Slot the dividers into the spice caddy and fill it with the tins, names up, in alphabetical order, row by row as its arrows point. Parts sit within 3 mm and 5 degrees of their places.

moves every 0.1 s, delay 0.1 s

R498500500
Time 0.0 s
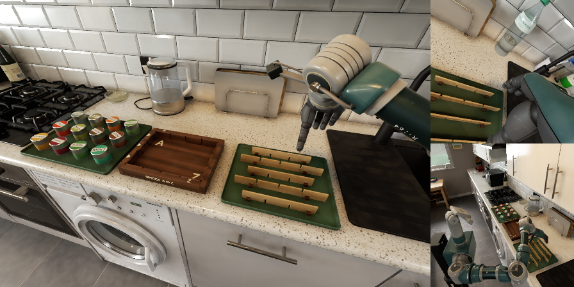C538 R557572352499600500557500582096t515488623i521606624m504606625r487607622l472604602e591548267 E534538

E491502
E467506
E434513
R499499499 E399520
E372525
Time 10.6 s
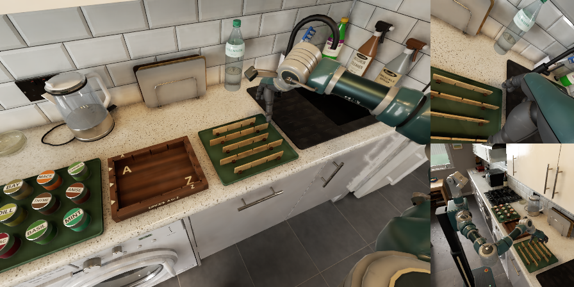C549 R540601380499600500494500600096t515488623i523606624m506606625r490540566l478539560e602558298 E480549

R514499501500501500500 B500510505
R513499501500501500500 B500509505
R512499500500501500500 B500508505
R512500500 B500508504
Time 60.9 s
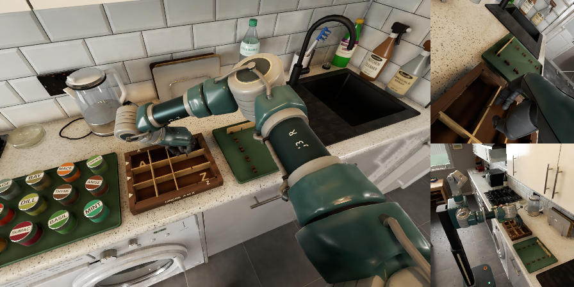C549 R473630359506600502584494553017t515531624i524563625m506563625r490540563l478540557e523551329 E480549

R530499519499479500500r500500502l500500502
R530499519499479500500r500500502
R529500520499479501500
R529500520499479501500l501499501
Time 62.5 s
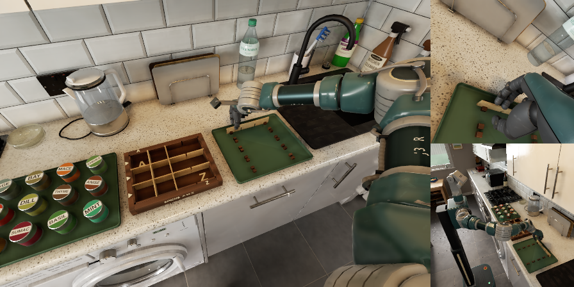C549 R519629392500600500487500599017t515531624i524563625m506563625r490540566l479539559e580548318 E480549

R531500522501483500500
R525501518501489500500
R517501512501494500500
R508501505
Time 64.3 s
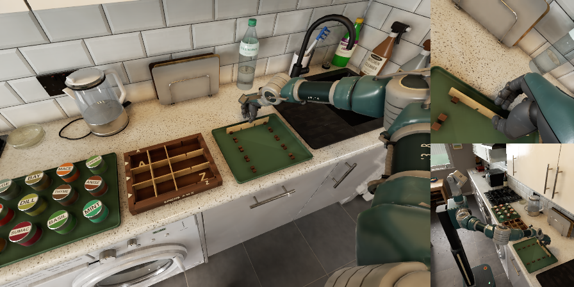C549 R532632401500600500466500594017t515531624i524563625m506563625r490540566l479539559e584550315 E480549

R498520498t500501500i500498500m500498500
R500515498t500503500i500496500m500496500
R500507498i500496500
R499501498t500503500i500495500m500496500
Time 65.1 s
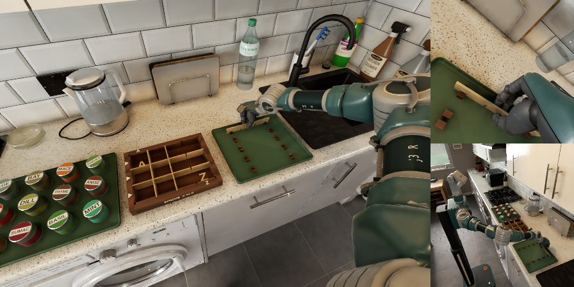C549 R531640401500600500466500594005t515536625i524556626m506556626r490540566l479539559e582554316 E480549

Rt500505500
Rt500505500
Rt500502499i499497499m500497499
Rt500506497i499494498m500494498r500500498l500500499
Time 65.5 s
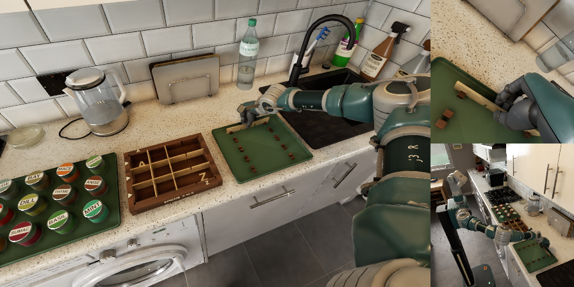C549 R531640401500600500466500594002t515540625i524557626m506558626r490540566l479539559e582554316 E480549

Rt501511495i498492497m500492497r500500497l500500497
Rt501513495
Rr500500497l501500497
Rr500500497
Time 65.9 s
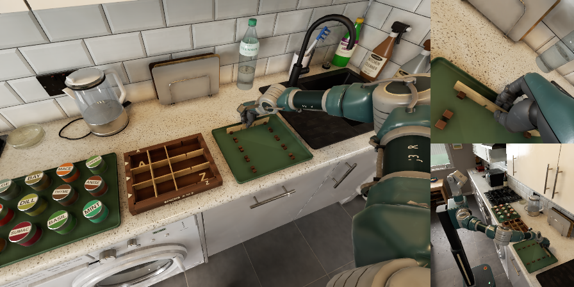C549 R531640401500600500466500594000t515541624i523555625m507556625r491540563l479539557e582554316 E480549

Rl501501498
R499495498t501510496i499494498r500500497l500500498
R499487498t501508497i499495498m499495498l500500498
R498478497r499500497l500500498
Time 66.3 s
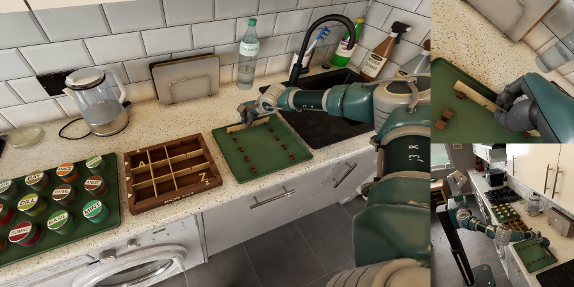C549 R531639401500600500466500594000t515541624i523555625m507556625r491540560l479539554e582554316 E480549

R496472495500501500500t501507498i500496499m499496498r499501498l500501498
R491473491499505500500i500497499
R482479484499511500500t501506498r500501499l500501499e498487501
R476487480499516499500m500497499r500501499l500501499
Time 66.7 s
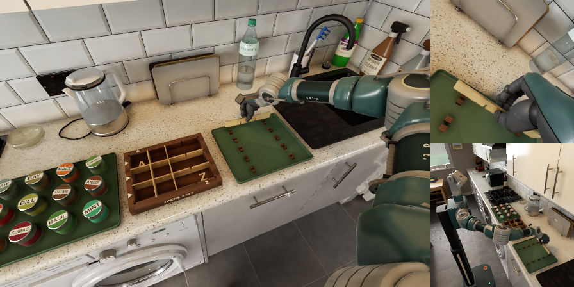C549 R529629399499600500470500595000t515540624i524555625m506555625r490541558l479540552e584550315 E480549

R473492478500519499500r500502499
R475496479500520500500t500506498
R476498479500521500500
R476500479500521500500l500500501
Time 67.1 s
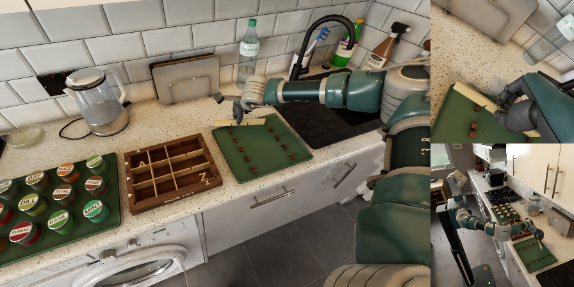C549 R519626391500600500496500600000t515540624i524555625m506556625r490542556l478541551e582547316 E480549

R475499479500521500500
R475499479500520500500
R475499479499520499500e470496514
R475500479499521499500
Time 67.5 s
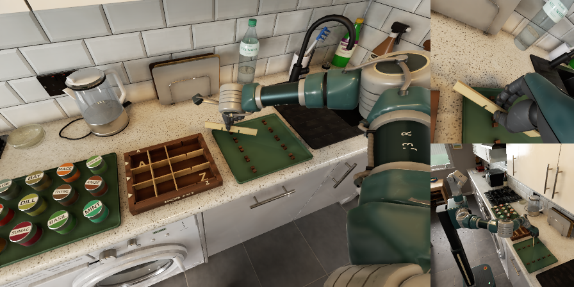C549 R510626383500600500525500597000t515540624i524555625m506556625r490542557l478541552e574547321 E480549

R475499479500521500500
R476500479500521500500
R476499479500520500500
R475499480500520499500
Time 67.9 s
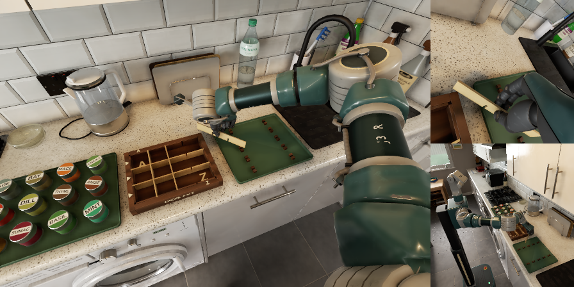C549 R500626375500600500552500586000t515540624i524555625m506556625r490542557l478541552e561546326 E480549

R475499480500520499500
R475500480500521500500
R476499479500521500500
R476499480500520500500
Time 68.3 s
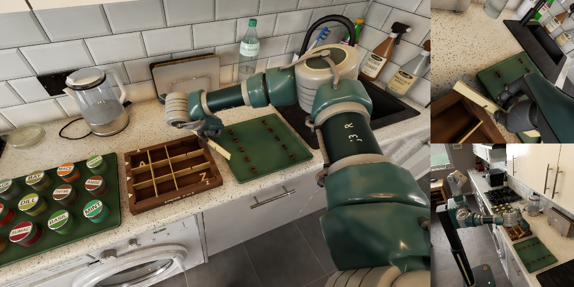C549 R490626367499600500574500568000t515540624i524555625m506556625r490542557l478541552e548548329 E480549

R475500479500520500500
R475501479500520500500
R474501478500519500500e465501499
R477502480500515500500e468496498
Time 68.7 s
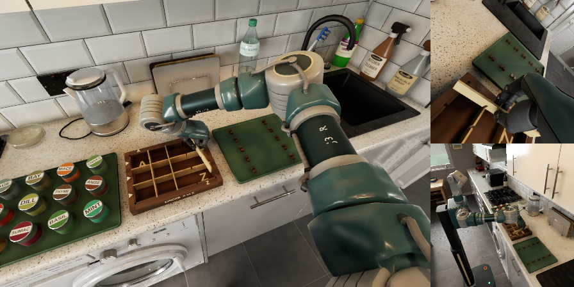C549 R480627359500600500590500544000t515540624i524555625m506556625r490542557l478541552e535551330 E480549

R481503484500509500500
R488504490
R495503495
R499500498500500500500
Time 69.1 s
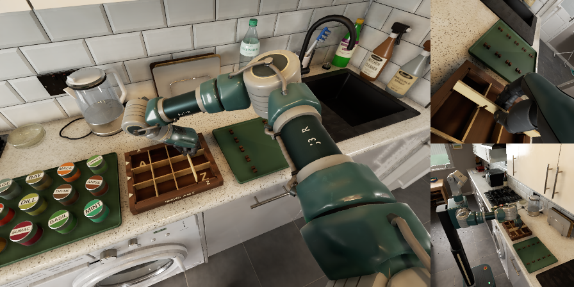C549 R474628354500600500594500534000t515540624i524555625m506556625r490542557l478541552e526551330 E480549

Rt501505498i499497499m500496497
hold
R499500499500500499500
R499505500500500497500
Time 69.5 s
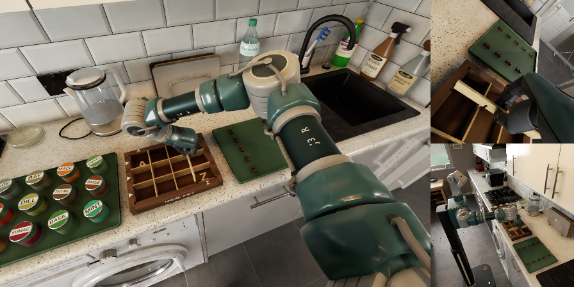C549 R474628354500600500594500534000t516540624i524555625m507555624r490542557l478541552e525551330 E480549

R498509501500500495500
R499509501500500495500
R499506500
R500504499
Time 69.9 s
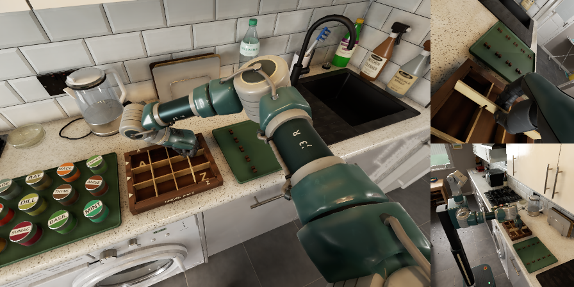C549 R474631355506600499594495534000t516540624i524555625m507555624r490542557l478541552e521553329 E480549

R500503498
R501501499
R502500500
R504500500
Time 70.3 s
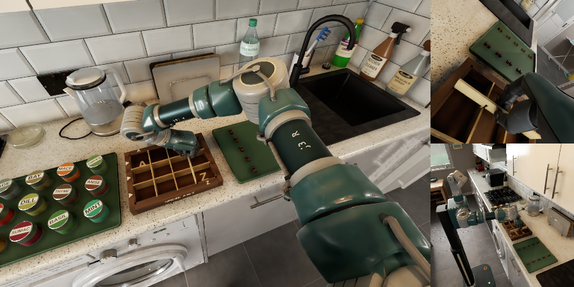C549 R474632355505600499594495534000t516540624i523555625m507555624r490542557l478541552e521554329 E480549

R504500500m499497499
R501501499
R497502498
hold
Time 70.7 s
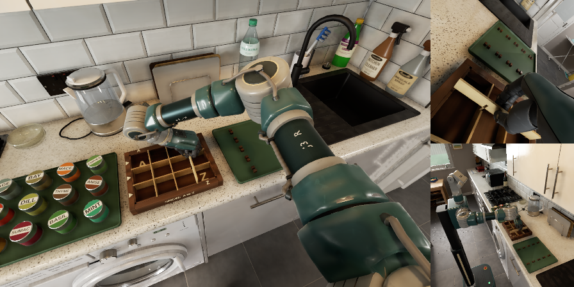C549 R475633355505600499594495534000t516540624i523555625m506555625r490542557l478541552e522554329 E480549

R497500498
hold
hold
hold
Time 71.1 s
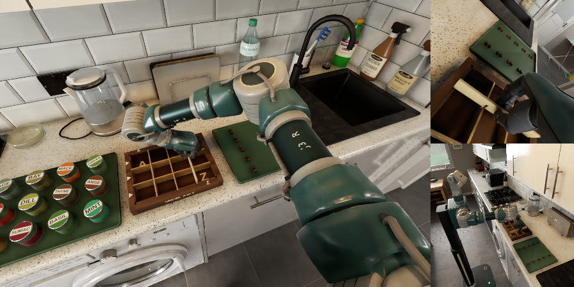C549 R474633355505600499594495534000t516540624i523555625m506555625r490542557l478541552e522554329 E480549

hold
hold
R500499499
hold
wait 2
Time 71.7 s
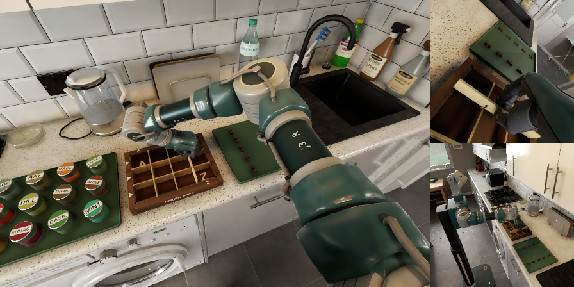C549 R474633355505600499594495534000t515540624i523555625m506555625r490542557l478541552e522554329 E480549

R499498499499500499500
R499498499498500499500
R498499498498498499500
R497500498498497499500
R498501498
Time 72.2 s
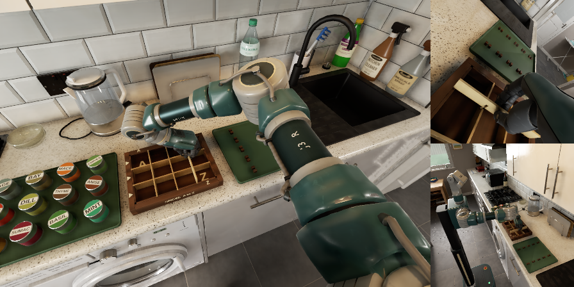C549 R474633355506600497594495535000t516540624i523555625m506555625r490542557l478541552e521554329 E480549

R500501499499501500500t500505499m500497499
hold
R500499499
hold
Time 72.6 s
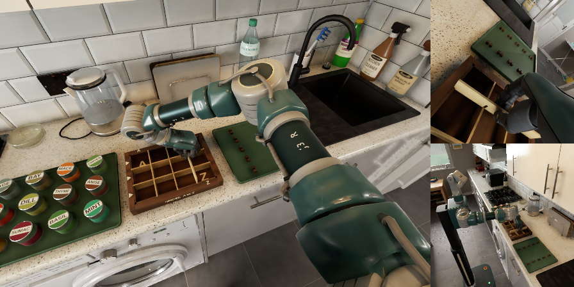C549 R474633355507600496593495535001t515540624i523555625m506555625r490542557l478541552e521554329 E480549

hold
R499500498501500500500
R500502499502500501500
R500504499
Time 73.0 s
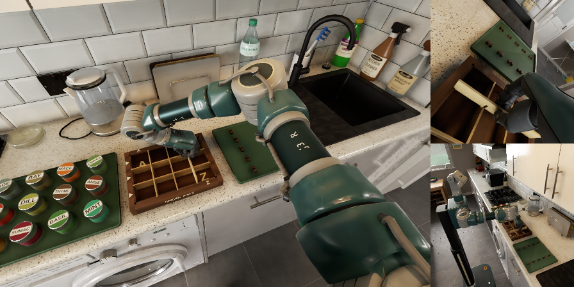C549 R474633355507600496593495535001t515540624i523555625m506555625r490542557l478541552e521554329 E480549

R500506499
R499508498
R499510498
R500510498
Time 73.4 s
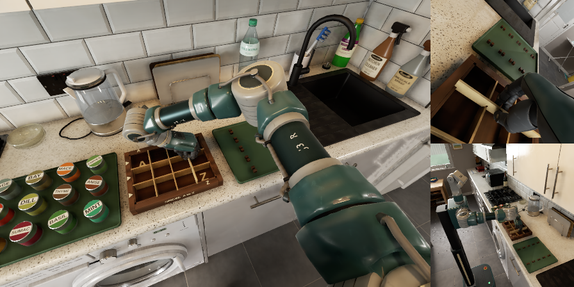C549 R474635355506600497593496535001t515540624i523555625m506555625r490542557l478541552e521556329 E480549

R500508499
R500506499
R499504499
hold
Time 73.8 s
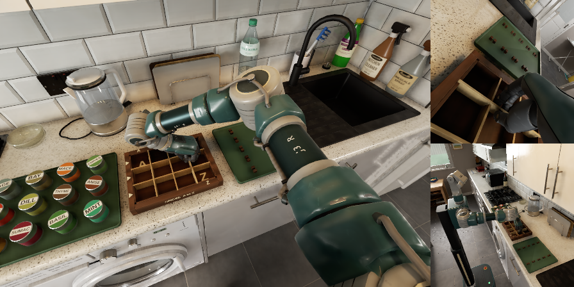C549 R474639355506600497593495535001t515540624i523555625m506555625r490542557l478541552e520558329 E480549

hold
R500500498
hold
hold
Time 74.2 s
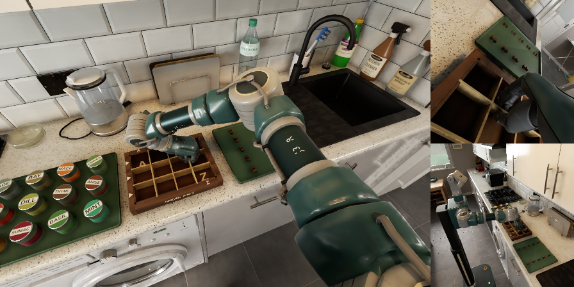C549 R474640355506600497593495535001t515540624i523555625m506555625r490542557l478541552e520558329 E480549

hold
Rt500504499i500498500
R500499499t500501500i500499500m500499500
R500498499t500499500i500501500m500501500
R500496498t500499500
R499491498t500498500i500502500m500502500
R499483499t500501500i500499500m500499500
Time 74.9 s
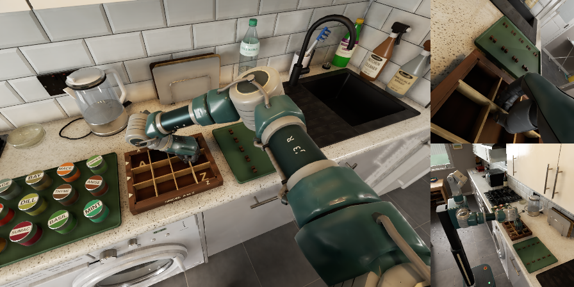C549 R474639355506600497593495535003t515538624i524556625m506556625r490542557l478541552e520558329 E480549

R502472500501496501500t500497500i500503500m500503500r500500501l500500501
R507465501501492502500t500491500i500508500m500508500r500499502l500500503
R518467503500487502500t500485500i500514500m500514500r500498506l501498505
R528475505500485503500t500483500i500517500m500517500r500500504
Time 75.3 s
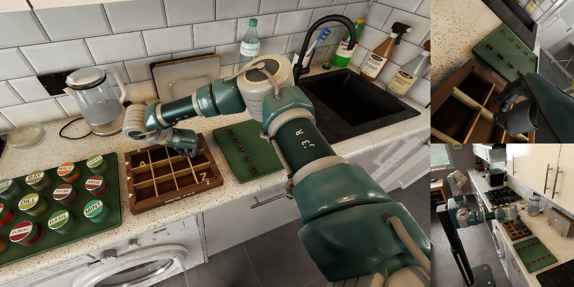C549 R476629355505600498592496540010t515535624i524560625m506560625r490542558l478541553e525551329 E480549

R536487508500483503500t500482500i500518500m500518500r500499503l500500502
R537495508500484503500t500482500i500517500m500517500r500500502l500500502
R530500506500489502500t500488500r500500502
R519499503501494501500r500500502
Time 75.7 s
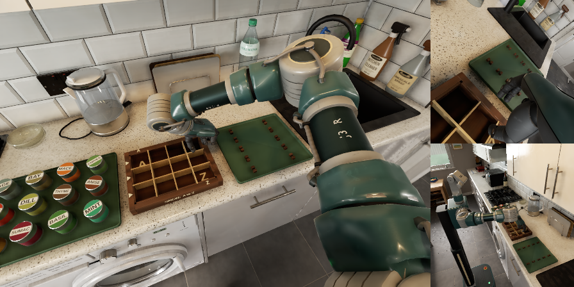C549 R488623359501600499580500559055t515513625i524582626m506582625r490541563l478540557e543544330 E480549

R508500501r500500502l501500501
hold
Rr500499501
hold
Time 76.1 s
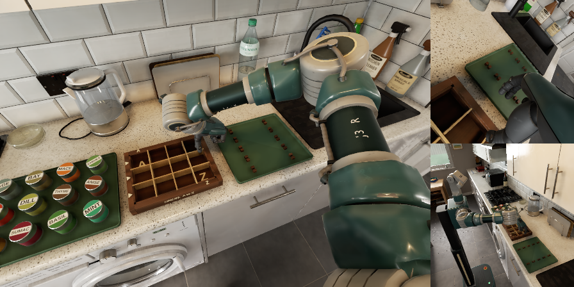C549 R493623360500600500577500564066t515506625i524587626m506587625r490541565l479540559e549543329 E480549

Rr500500501
B500503500
B500509500
B500520500
B500531500
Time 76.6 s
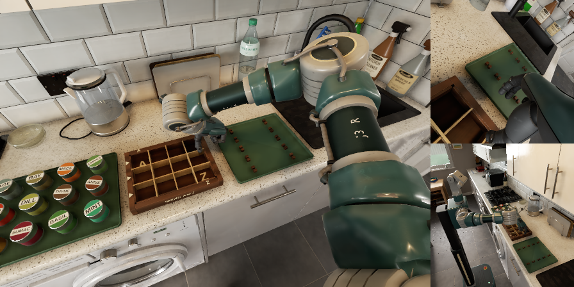C549 R493623360500600500577500563066t515506625i524587626m506587625r490540566l479540559e548543328 E480549

B501542501
B501551501
B501559501
B501564501
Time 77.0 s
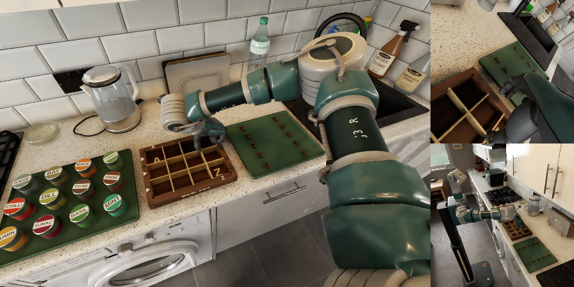C549 R492623360500600500577500563066t515506625i524587626m506587625r490540566l479540559e547543329 E480549

B501568501
B501570501
B500571501
B500570501
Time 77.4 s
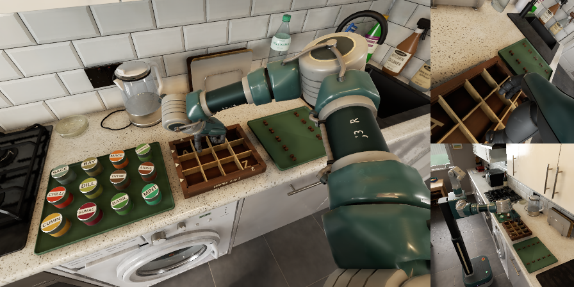C549 R493623360500600500577500563066t515506625i524587626m506587625r490540566l479540559e548543329 E480549

B501568501
B501564500
B501558500
B500550500
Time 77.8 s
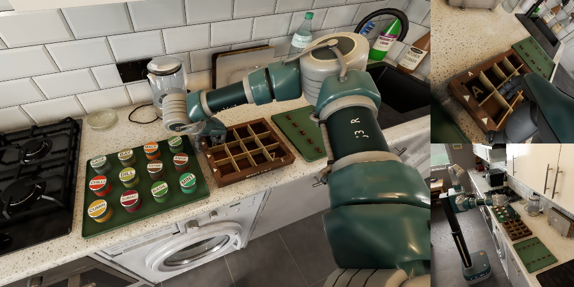C549 R493623360500600500577500563066t515506625i524587626m506587625r490540566l479540559e549543329 E480549

B501541501
B500531501
B500521500
B500510500
